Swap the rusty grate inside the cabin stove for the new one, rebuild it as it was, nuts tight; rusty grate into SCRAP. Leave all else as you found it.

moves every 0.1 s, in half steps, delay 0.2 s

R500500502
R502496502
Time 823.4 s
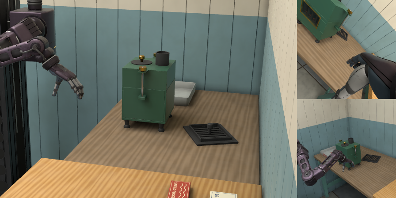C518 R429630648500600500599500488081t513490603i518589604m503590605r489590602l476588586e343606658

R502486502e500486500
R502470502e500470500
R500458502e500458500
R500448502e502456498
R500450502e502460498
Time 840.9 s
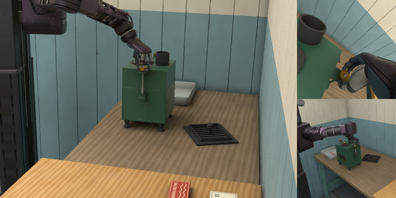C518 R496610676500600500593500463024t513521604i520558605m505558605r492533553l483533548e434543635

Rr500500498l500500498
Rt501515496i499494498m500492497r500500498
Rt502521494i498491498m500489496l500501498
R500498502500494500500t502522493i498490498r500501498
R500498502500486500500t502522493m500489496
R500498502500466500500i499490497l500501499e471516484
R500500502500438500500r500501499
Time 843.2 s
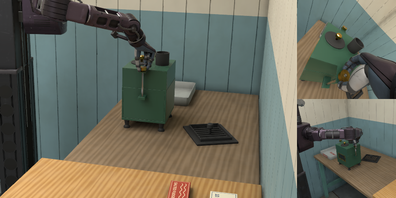C518 R496610676500600500567500574030t513518604i520561605m505561605r492536547l482535543e424550630

R500498502500594500500l500499505
R502498502500598498500r500498503
R504498502500596498500t500501500r500499503
R502498502500586498500i499501500
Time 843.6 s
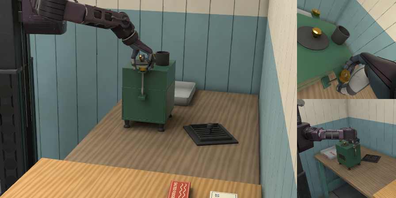C518 R495610676499600500597501523041t513512604i521565605m505566605r492534551l482533547e423550629

R502498502500558498500
R500500502500526500500r500500501
R500500500500508500500
R500498498r500501501
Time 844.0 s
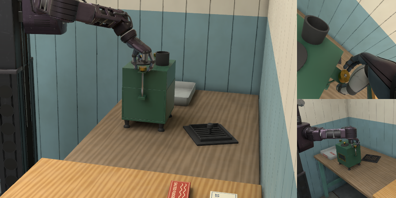C518 R496610677501600500594500467040t513513604i520566605m505566605r492533554l482532550e431550633

R502496496
R504496494
hold
hold
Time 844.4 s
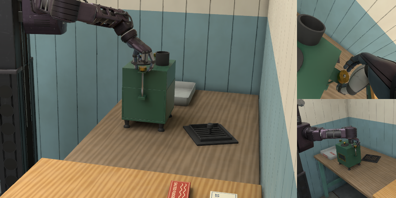C518 R496610676501600500593500463040t513513604i520566605m505566605r492534555l482532550e432550633

hold
R509498489
R520498475e496492500
R528498474
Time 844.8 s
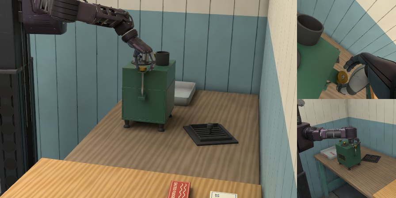C518 R497609675500600500593500464040t513513604i520566605m505566605r492534555l482532550e431550633

R530500480
R532500494t501508500
R533500508t504509500
R526498522
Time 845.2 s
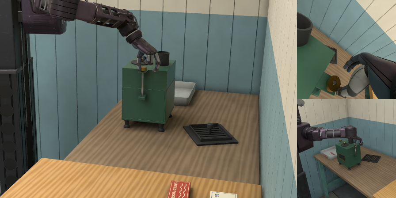C518 R502609670500600500593500464045t509508604i520566605m505566605r492534555l482532550e431549633

R516498531t506504500
R501498536t507502500
R488500533t505498501
R474500524t503496501
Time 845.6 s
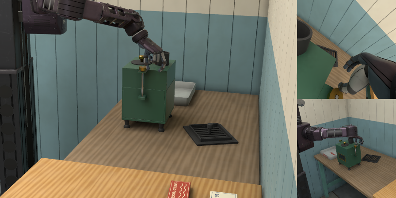C518 R507609673501600500593500464035t511518604i520566605m505566605r492534555l482532550e436549635

R467500512t501494501
R466500496t499493501
R469500484t496491501
R480500472t493491500
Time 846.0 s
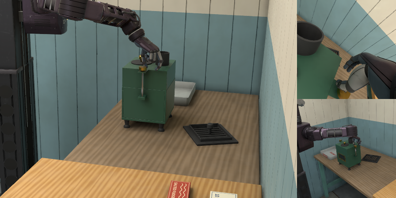C518 R503609677501600500593500464034t519519604i520566605m505566605r492534555l482532550e437549636

R494500466t491495500
R510500467t489500499
R524500476t490507499
R533500492t494510499
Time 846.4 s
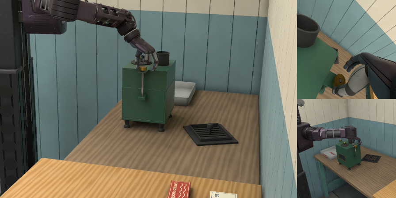C518 R499609672500600500593500463050t516503605i520566605m505566605r492534555l482532550e432550633

R533498508t499509500e525490514
R525498522t502507500
R514498529t505505501
R500498534t507502501
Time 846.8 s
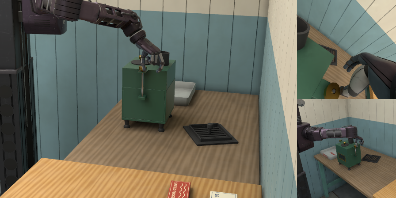C518 R505609671500600500593500464041t505513603i520566605m505566605r492534555l482532550e433549634

R488498531t508498501
R474500524t508495501
R467502514t506491501
R464502497t503489501
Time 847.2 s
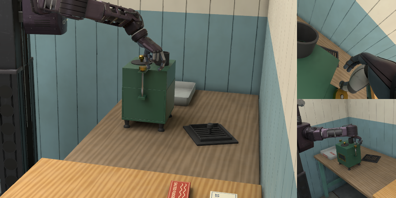C518 R506609676501600500593500464031t511522603i520566605m505566605r492534555l482532550e438549636

R467502484t498487501
R478500472t494488501
R492500465t491491501
R508500467t490498500
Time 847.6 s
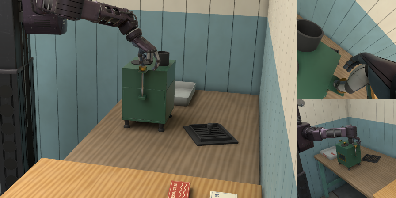C518 R500609676501600500593500464041t523512604i520566605m505566605r492534555l482532550e434549634

R522500476t489505500
R531500492t491511500
R532500506t496513500
R527500520t501512500
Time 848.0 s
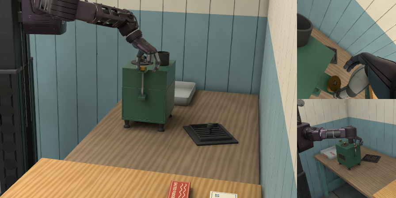C518 R501609670500600501593500463053t512500604i520566605m505566605r492534555l482532550e431550633

R516498529t505509500
R500498534t508505500
R486500533t508501500
R474500524t507497501e502494502
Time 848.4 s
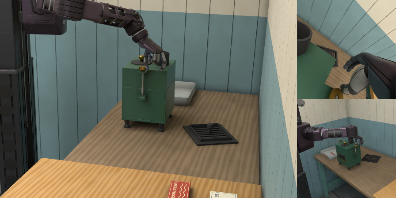C518 R507609673500600500593500464037t505517604i520566605m505566605r492534555l482532550e436549635

R467500512t506492502
R464502497t503489502
R467502484t499487502
R478502472t494486501
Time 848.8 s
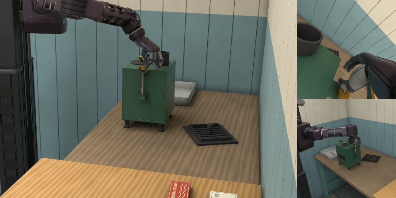C518 R504608677501600500593499464030t516524603i520566605m505566605r492534555l482532550e437548636

R491502465t491488501
R507502464t487494500
R520502471t486503500
R531500488t489510500
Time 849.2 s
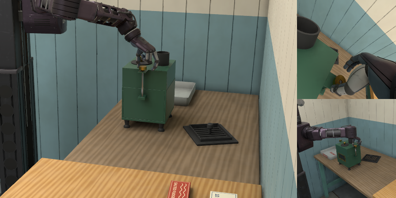C518 R500609673500600500593500464051t521502605i520566605m505566605r492534555l482532550e432549633

R534500506t495512500
R525498522t500511500
R514498531t504508500
R500498534t508505500
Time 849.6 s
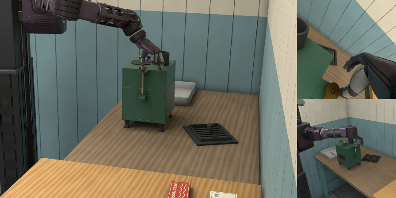C518 R505609670500600500593500464044t504510604i520566605m505566605r492534555l482532550e433549634

R488500533t509500500
R474500526t510496501
R465502514t508492502
R464502497t505488502
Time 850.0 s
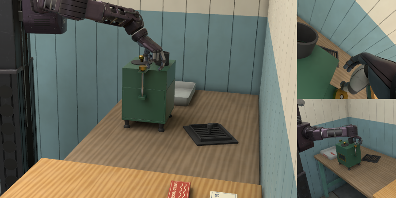C518 R506609676501600500593500464030t509523602i520566605m505566605r492534555l482532550e437549636

R465502485t500486502
R467502484t496487501
R471502490t492490501
R480500497t491496500
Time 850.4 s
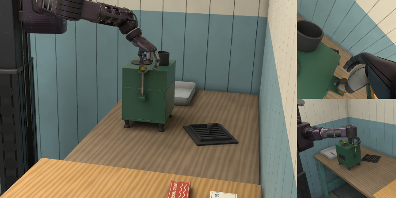C518 R501608677501600500593499464037t522516604i520566605m505566605r492534555l482532550e434549634

Rt495502500
Rt498505500
hold
Rt500503500
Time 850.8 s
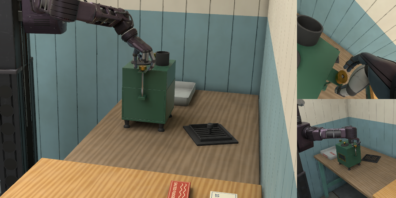C518 R497609675501600500593500463046t513508605i520566605m505566605r492534555l482532550e431550633

R504500494t500502500
R515500481
R524500476e498492500
R528498476
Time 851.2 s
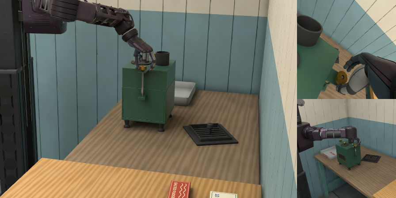C518 R497609674500600500593500464041t513512605i520566605m505566605r492534555l482532550e431550633

R531498484t500507500
R534500498t502510499
R531500514t504510499
R524498530t506509499
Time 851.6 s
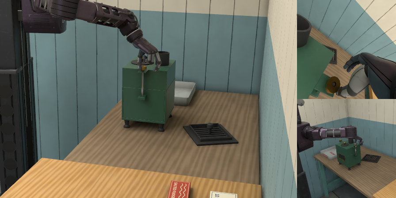C518 R503609670500600500593500464046t509508605i520566605m505566605r492534555l482532550e431549633

R510498535t507505500
R495500536t507500501
R480500529t504497501
R471498518t502495501
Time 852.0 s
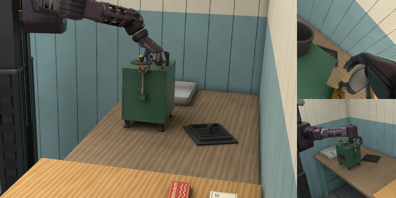C518 R507609674500600500593500464033t513520603i520566605m505566605r492534555l482532550e437549636

R468498502t500494501
R469500490t497493501
R476500478t494491501
R486502469t491493501
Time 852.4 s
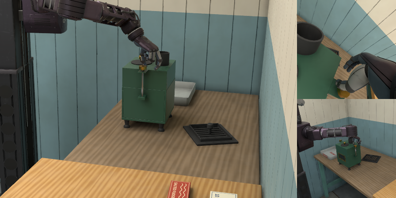C518 R502608677501600500593499464035t520519604i520566605m505566605r492534555l482532550e436549635

R501500464t489496500
R516500467t488503500
R529500482t490509499
R534500500t495510499
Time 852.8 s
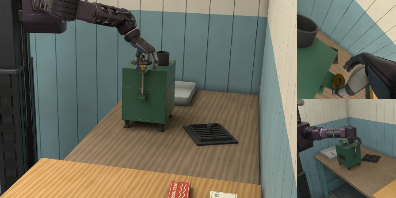C518 R500609672500600500593500463051t515503605i520566605m505566605r492534555l482532550e431550633

R529498516t499508499
R520498526t503506500e527490516
R508498533t506504501
R494498534t508500501
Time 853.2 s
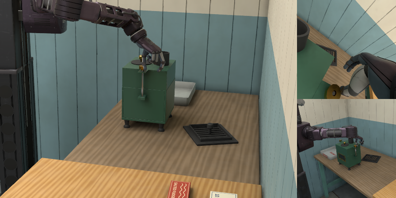C518 R506609671500600500593500464039t504515603i520566605m505566605r492534555l482532550e434549634

R480498529t509497501
R468500520t508492501
R464500505t505489502
R465502489t501487502
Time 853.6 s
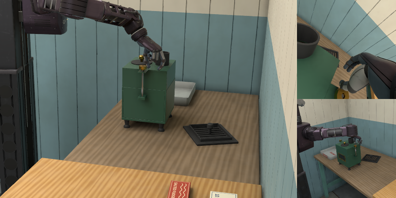C518 R505608677501600500593500464030t513523603i520566605m505566605r492534555l482532550e438548636

R467502484t496486501
R469502488t492489500
R478500494t491495500
R488500501t495501500
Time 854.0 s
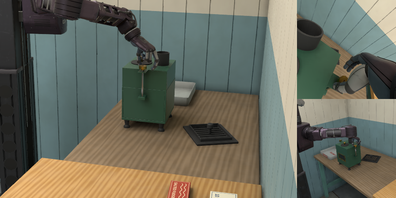C518 R499608676501600500593500464044t519509605i520566605m505566605r492534555l482532550e433549634

Rt498505500
Rt500506500
R500498502
Rt501504500i500498500m500498500
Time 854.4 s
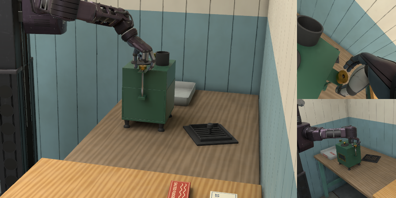C518 R497609675500600500593500464043t512510605i520566605m505566605r492534555l482532550e431549633

R498500506t501505499m500497499
R495502508t500504500i500496500m500495500
R495502510t500504500i500496500m500495500
R495502508t500504500i500496500m500496500
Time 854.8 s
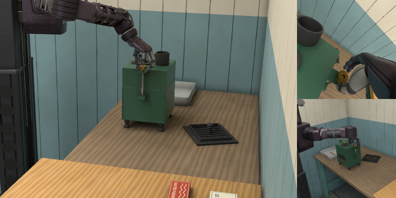C518 R497609675500600500593500464037t513515604i520565605m505564605r492534555l482532550e431549633

Rt500504500i500496500m500495500
Rt500504500i500496500m500495500
Rt500499500i500496500m500498500
Ri500496500m500501500
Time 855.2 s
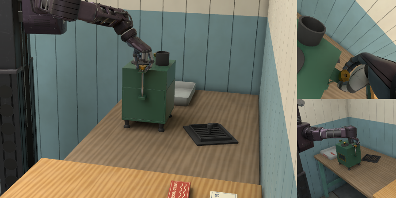C518 R496609676501600500593500464028t513519604i519560605m505559605r492534555l482532550e432550633

Rt500505499i500499500m500498499
R498500502500498500500t501513497i500497499m500494498r500500498l500501498
R498500502500490500500t501514497i499496499m500493498l501500498
R500498502500476500500i499495498r500500498l501500498
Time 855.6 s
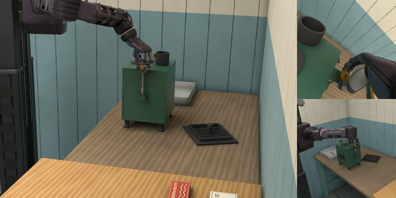C518 R496609676500600500593500464027t513518604i520557605m505558605r492534555l482532550e432550633

R500498502500444502500i499494498m499493498r500500498l501500498
R498498502498416502500r500500498
R498498502500404500500t501513497i500494499r500500498l500500498
R498498502500404500500t501516496i499492498m500492497r500500498l500500498
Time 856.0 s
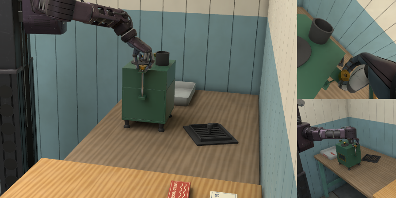C518 R496609676499600500599501490024t513521604i519557605m505556605r492534552l483533547e428550631

R498498502500408500500t501517495m500491497r500500498e486490497
R498496502500412498500i499491498r500500498l500501498
R500496502502410498500r500500498
R500496502502404500500r500501498
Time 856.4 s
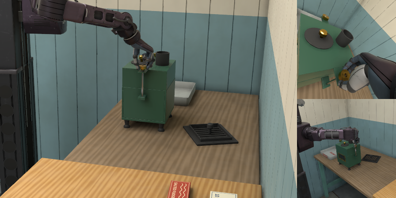C518 R496609676499600499585501552023t513522604i519558605m505557605r492534550l482533545e422549629

R500496504500400500500
R498496504500396500500
R498496504500402500500
R498496504502428500500
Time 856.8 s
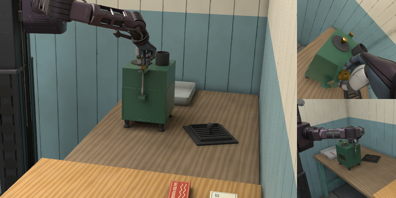C518 R496608676500600499534501594023t513522604i520558605m505557605r492535548l482534544e428550631

R500498504500456498500r499501499l500501499
R498498502500480498500
hold
hold
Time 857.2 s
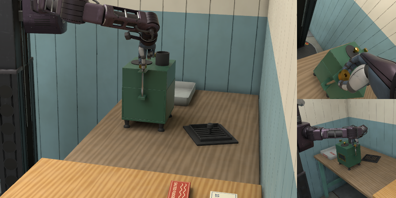C518 R496608676500600500490500600023t513522604i520557605m505556605r492535547l482534543e438552637

hold
R498480504498502500500
R498462506498504500500
R497458512500514500500e488474495
R497466520500524500500
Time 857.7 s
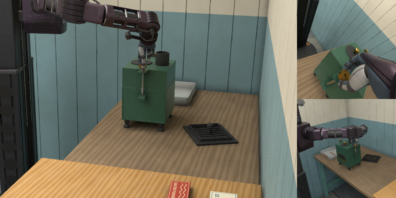C518 R496607676500600500490500599023t513521604i520557605m505556605r491536547l482535543e439552637

R496478526500532500500
R496492528500534500500
R496500526500534500500
R500500526500536500500
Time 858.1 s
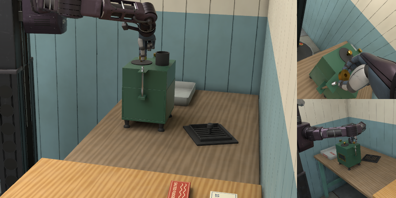C518 R496600680500600500504500600023t513521604i520557605m505556605r491536547l482535543e436548635

R502500526500536500500
R502502524502534500500
R504504522500534500500
R507504521500534500500e496486500
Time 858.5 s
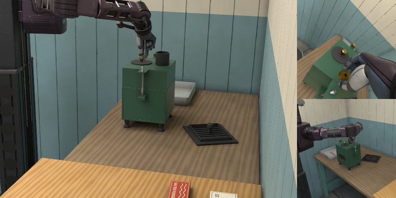C518 R496600684500600500526500597023t513521604i520557605m505556605r491536547l482535543e433547634

R509504521500534498500e498488500
R507506519500530498500e498490500
R503514514500522500500e504498502
R501520508500514500500
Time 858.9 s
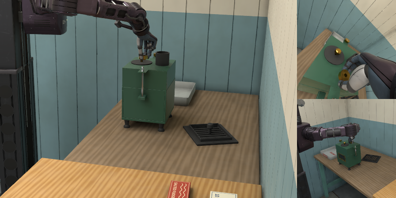C518 R497602688500600500550500586023t513521604i520557605m505556605r491536547l482535543e432545634

R500514504
hold
hold
hold
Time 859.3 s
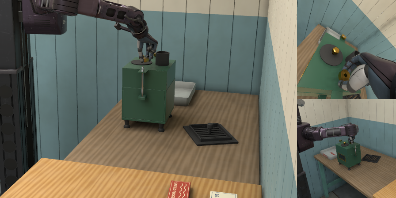C518 R498605690500600500560500580023t513521604i520557605m505556605r491536547l482535543e433545634

R498514502502500498500
R498526500504500496500
R498528500504500496500
R500520502
